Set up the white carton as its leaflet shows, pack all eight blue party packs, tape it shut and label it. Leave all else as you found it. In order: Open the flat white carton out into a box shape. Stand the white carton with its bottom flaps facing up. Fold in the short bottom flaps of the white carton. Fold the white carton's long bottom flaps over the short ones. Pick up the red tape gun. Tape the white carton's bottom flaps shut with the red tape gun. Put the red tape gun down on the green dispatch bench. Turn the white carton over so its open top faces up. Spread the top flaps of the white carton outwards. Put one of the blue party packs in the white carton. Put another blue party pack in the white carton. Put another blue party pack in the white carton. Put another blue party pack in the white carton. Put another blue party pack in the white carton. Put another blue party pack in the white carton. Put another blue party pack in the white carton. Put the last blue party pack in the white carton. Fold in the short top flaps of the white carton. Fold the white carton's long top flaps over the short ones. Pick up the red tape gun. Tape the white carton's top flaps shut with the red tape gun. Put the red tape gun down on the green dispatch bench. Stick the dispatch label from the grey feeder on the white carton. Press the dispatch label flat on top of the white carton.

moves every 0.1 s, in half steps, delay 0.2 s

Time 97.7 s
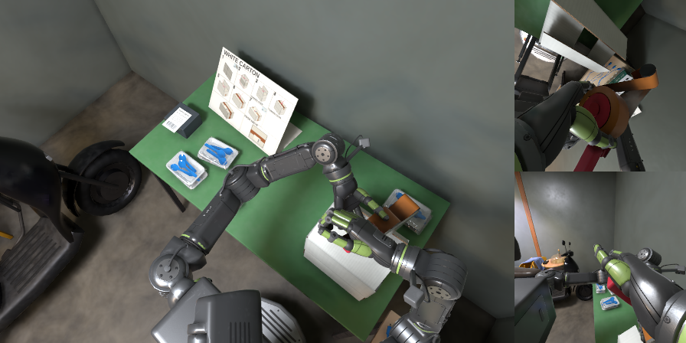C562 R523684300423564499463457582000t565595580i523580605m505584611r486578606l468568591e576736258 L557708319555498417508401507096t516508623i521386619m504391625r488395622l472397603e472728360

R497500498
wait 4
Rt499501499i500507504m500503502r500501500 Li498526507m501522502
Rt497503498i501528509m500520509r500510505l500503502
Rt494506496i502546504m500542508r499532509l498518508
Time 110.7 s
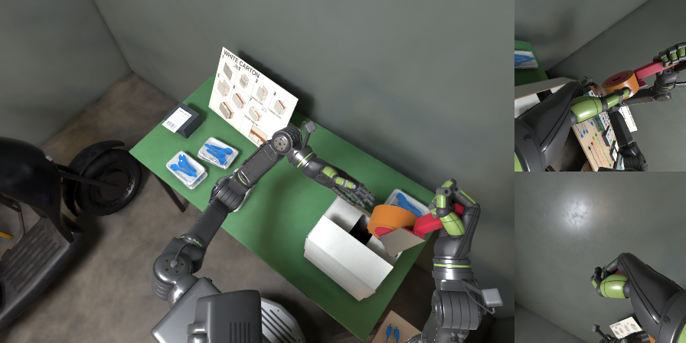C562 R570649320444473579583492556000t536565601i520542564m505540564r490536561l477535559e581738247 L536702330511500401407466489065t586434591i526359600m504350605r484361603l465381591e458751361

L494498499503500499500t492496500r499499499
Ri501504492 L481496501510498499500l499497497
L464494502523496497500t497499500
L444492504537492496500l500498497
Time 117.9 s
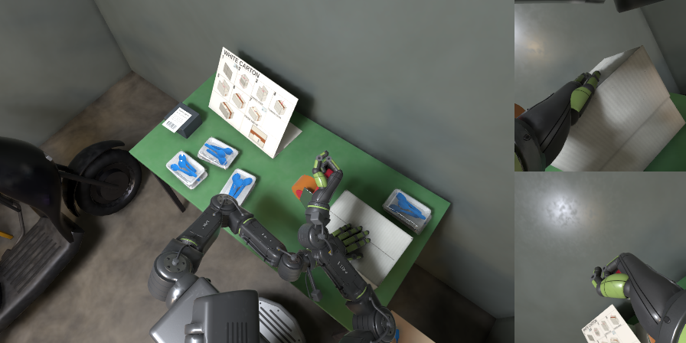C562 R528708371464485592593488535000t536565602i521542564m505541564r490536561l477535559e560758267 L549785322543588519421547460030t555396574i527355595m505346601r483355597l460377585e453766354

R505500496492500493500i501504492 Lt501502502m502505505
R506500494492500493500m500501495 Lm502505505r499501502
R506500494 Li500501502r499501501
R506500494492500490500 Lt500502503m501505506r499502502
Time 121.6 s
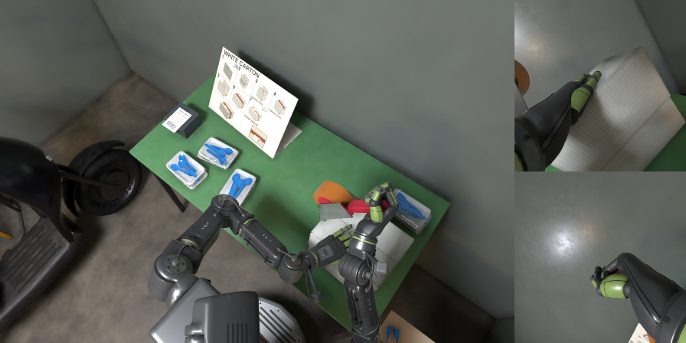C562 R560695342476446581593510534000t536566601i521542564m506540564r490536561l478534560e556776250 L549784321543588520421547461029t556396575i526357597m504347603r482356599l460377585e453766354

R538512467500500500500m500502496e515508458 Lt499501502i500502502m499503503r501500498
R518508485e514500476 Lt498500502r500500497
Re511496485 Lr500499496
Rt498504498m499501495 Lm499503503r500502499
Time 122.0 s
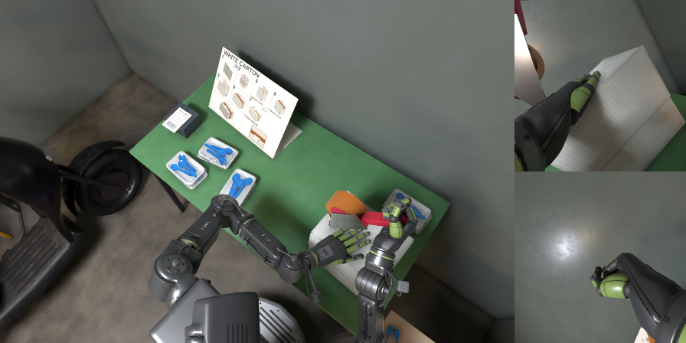C562 R570696333478443579593513535000t536566601i521542564m506541564r490536561l478534560e555781242 L549784321543588520421547461029t554396575i527357597m504347602r483355598l460377585e453766354

Lr500498495
R498506503 L495506504t499501502r500501502
R497506505 L494488503r500500502e510486506
Rr499506489 L481478496498506508500i501502502e500478516
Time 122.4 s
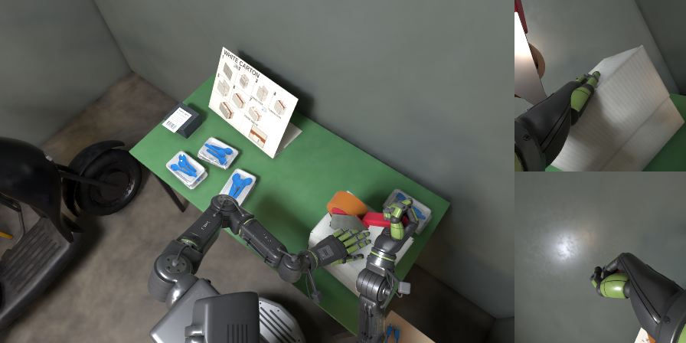C562 R570696333478443579593513535000t536566601i521542564m505540564r490536561l478534560e555781242 L549784321542588519420547461029t554396574i526356597m504347601r483355594l460377585e453766354

Rm500502496 L459476483499520506500t500500501m500503504r500502503
R505508496499500497500 L438482471499534506500t502499499i500499499m501500500r500500501
R521512480502500501500 L426492464498540508500t502499498i500498498m501497497
R543518462506500506500 L433502468497536505500r500499499
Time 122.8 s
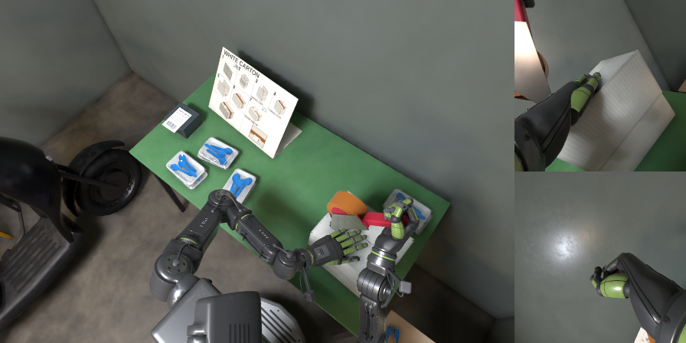C562 R570696334478443579593514535000t536566601i521542564m505540564r490537561l478534560e556780242 L543781318540590515415543469028t554397576i527358599m504350605r483356598l460377585e451763357

R561524447508502507500m501501496e496518447 L454514475498526503500e448484518
R573528434508502510500e496518435 L476526486498514503500
R581532429510500511500e501514427 L492532493t501500500
R585536427510500511500e498512427 L498530496r500501501
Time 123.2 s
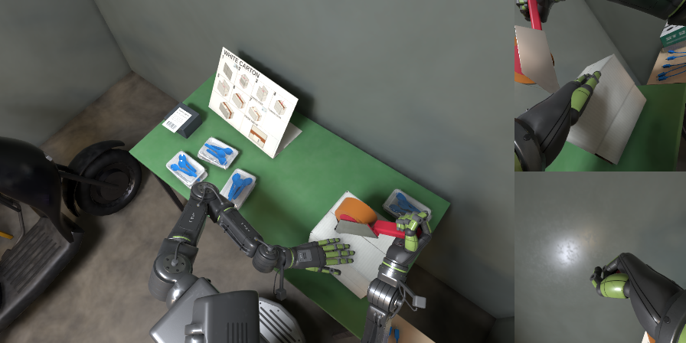C562 R582700323484435574591519536000t536566601i521542564m506540564r490537561l478534560e554785232 L531783312540592505409540490031t556396574i527355596m504345600r482355596l460377585e437759362

R587540426510500511500r500505488 L498524499500500504500r500501502
R579536433507500508500 Lr500503505
R569526441502502504500 Lt499500500i501504505m502505506r500503504
R563520449498502499500 Li501505506m502506507
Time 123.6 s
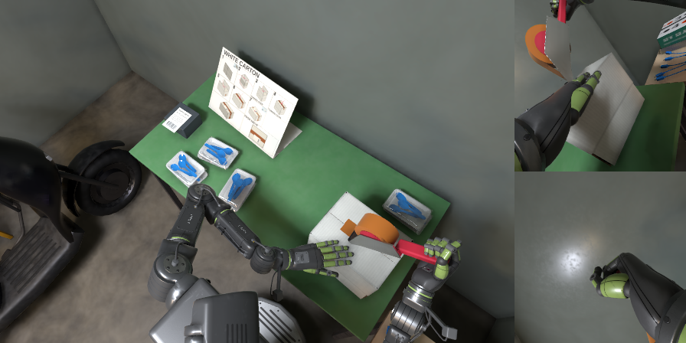C562 R598705308491427567589525539000t537566601i521542564m506540564r490537561l478534560e553787222 L531785312543590505410543491034t557396574i526353592m503343597r482352593l460375583e435761362

R562518450499500497500m500502495 Li501506507r500503504l501502502
R560518449498500496500r499505488 Li501506507m502506508r500504505
R559518451497500498500 Li501507508m502506508r500504505l501502502
R554518455497500498500i500503494m499501496 Lm502508509l501503503
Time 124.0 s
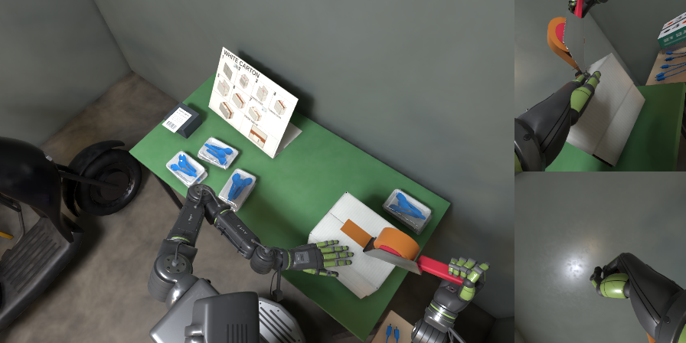C562 R613708295495423564588527540000t537566601i521542564m506541564r491537561l478534560e557783206 L531785312543590505411544491033t555396574i527354593m504344598r482353595l460376584e434761362

R549518459496500495500 Li501507508r500504504
R545516463496502495500 Li501508509m503509509l500503503
R539514469496502495500 Li500508509l500503503
R532510477498500496500 Li500509509r500505505l500503503
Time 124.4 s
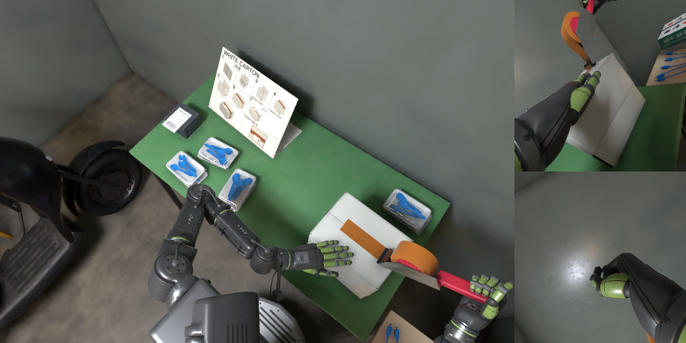C562 R622710287497421562587529541000t537566601i521542564m505540564r490536561l478534560e560778197 L531785312544590505411544491032t556396574i527355594m504345599r482353596l460377585e434761362

R528504479498500499500 Li500509509m502508509r500506505l501503504
R525502480501500503500 Li500509509r500505505
R525506477502500504500m500502495e511474474 Lm502508509r500506505
R517514482t497504498m501502495l499506485 Li500509509m503508509r500506506l500501501
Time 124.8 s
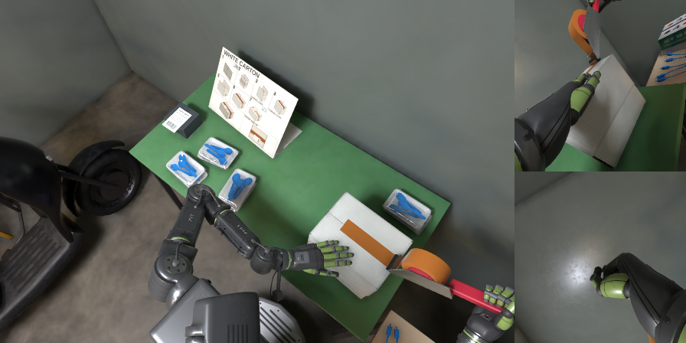C562 R629711281500420560586530541000t536565601i520542564m505540564r490536561l478534559e562773192 L531784312544590505411544491031t556396574i527356596m504346601r482355596l460378586e434761362

R508522491502500501500 Li500509510r500505505
R495518504503500502500 Li500509510m503509509r500505506
R487506514506500506500t498504498i501504493 Lm503508508l500500501
R485498514507500508500
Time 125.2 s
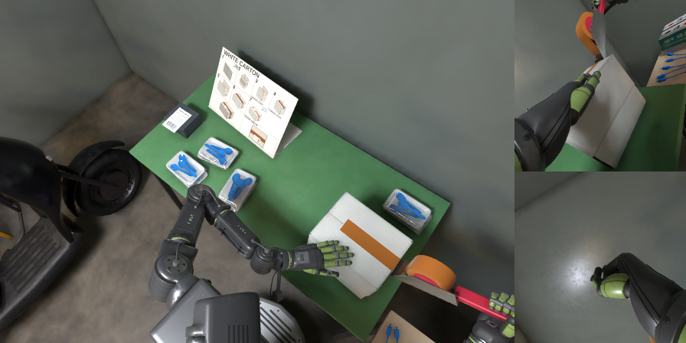C562 R632716278500420559586530541000t535565602i520542564m505540564r490536561l477534559e564769186 L531784311544589506411545491030t556396574i527356596m504346601r482356597l460378586e434761362

R488494512511500513500 Lm503508508r501506506l500499500
R490502508
R493512508 Lr501506506
R496524507510498515500 Lm504508508r501505506
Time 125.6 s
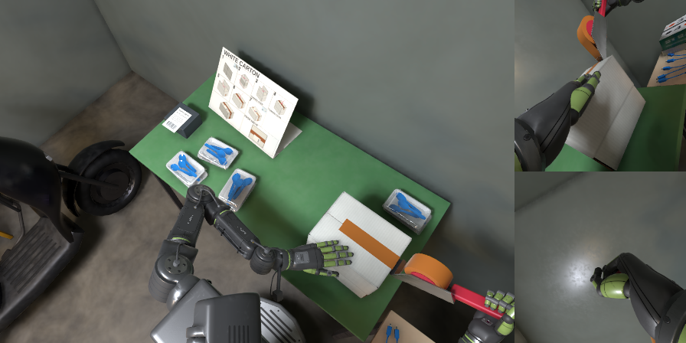C562 R631716279500419559586530541000t535565602i520542565m506540564r490536561l477534559e562772188 L531784312545589506411545490030t556396574i526357597m503347602r482356598l460378587e434761362

R497530505t499505497 Ll500499499
R496532507 Li501508508l500499498
R496530507 Lr501504505
R496524507t498506497 Lr501503504l500500499
